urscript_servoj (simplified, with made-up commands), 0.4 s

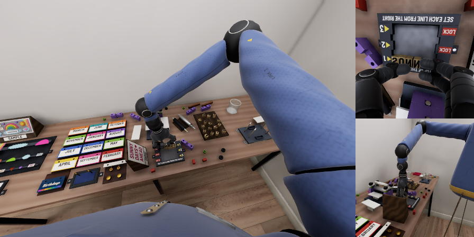R joints 101 -9 -119 111 -67 0 94, 511 164 52, 6 -16 -98, -38 91 -17, 18, tips 0 -21 159, 15 19 160, -15 20 161. Torso joints 814. Base. Camera 135 14 761, 66 12 -75, 18 -98 0
servoj([1.7572, -0.1572, -2.0832, 1.9356, -1.1774, 0.0041, 1.6460])
rq_move(226)
set_thumb([0.000, -0.021, 0.159])
set_index([0.015, 0.019, 0.160])
set_middle([-0.015, 0.020, 0.161])
set_torso([0.814])
set_base([0.000, 0.000, 0.0000])

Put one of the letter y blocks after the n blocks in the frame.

servoj([1.7857, 0.0354, -2.1010, 2.0209, -1.1378, -0.0355, 1.6520])
rq_move(225)
set_torso([0.816])
